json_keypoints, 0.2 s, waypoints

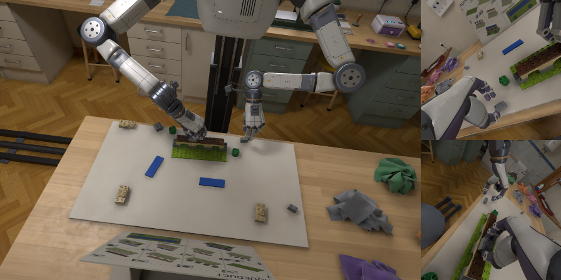R 405 -102 86, 1 1 -100, 1 100 1, 26, tips 16 24 124, 25 64 126, 6 66 125, -10 43 56, -22 42 51. L 341 112 63, 0 0 -100, -98 -19 0, 32, tips 15 -22 124, 23 -69 125, 6 -69 125, -10 -40 66, -22 -39 59. Base. Camera 1040 -44 851, -63 1 -78, -9 99 9
{"right": {"points": [404.0, -103.1, 205.6, 404.8, -124.9, 85.4, 405.1, -79.2, 85.8], "thumb": [15.6, 24.1, 124.2], "index": [24.6, 64.1, 125.8], "middle": [5.9, 65.5, 125.0], "ring": [-9.9, 43.0, 56.0], "little": [-22.0, 42.3, 50.8]}, "left": {"points": [341.4, 111.3, 183.1, 315.6, 106.6, 63.2, 366.3, 116.6, 63.0], "thumb": [15.0, -22.3, 124.5], "index": [23.4, -68.8, 125.2], "middle": [6.0, -69.1, 124.9], "ring": [-10.1, -40.4, 65.9], "little": [-21.5, -38.9, 59.3]}, "base": [0.0, 0.0, 0.000]}

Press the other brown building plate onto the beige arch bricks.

{"right": {"points": [403.4, -103.5, 192.6, 403.9, -118.1, 72.5, 404.2, -87.0, 72.7], "thumb": [19.7, 54.4, 114.2], "index": [21.5, 46.3, 119.7], "middle": [5.4, 53.7, 120.6], "ring": [-10.1, 42.4, 55.9], "little": [-21.4, 41.5, 51.4]}, "left": {"points": [341.8, 111.4, 182.9, 315.9, 106.7, 63.0, 366.8, 116.7, 62.9], "thumb": [15.0, -23.7, 125.0], "index": [23.9, -70.7, 125.7], "middle": [6.1, -70.4, 125.4], "ring": [-10.1, -40.0, 66.1], "little": [-21.1, -38.9, 58.4]}, "base": [0.0, 0.1, 0.000]}
